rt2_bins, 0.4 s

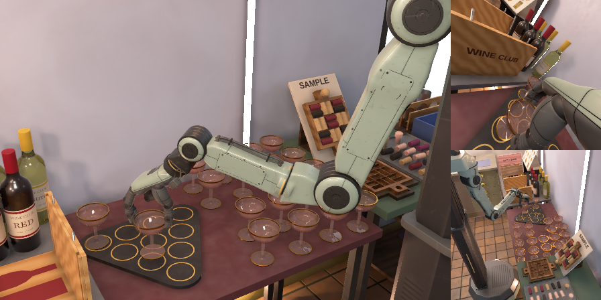R 480 396 892, 0 -1 -100, 76 65 -1, 77, tips 20 8 149, 31 104 150, 8 104 150, -14 51 67. Base. Camera -546 779 1638, 77 -45 -45, -50 -87 2

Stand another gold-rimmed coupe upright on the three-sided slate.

0 127 131 123 128 128 130 117 128 128 128 128 128 128 128 128 128 128 128 128 128 128 128
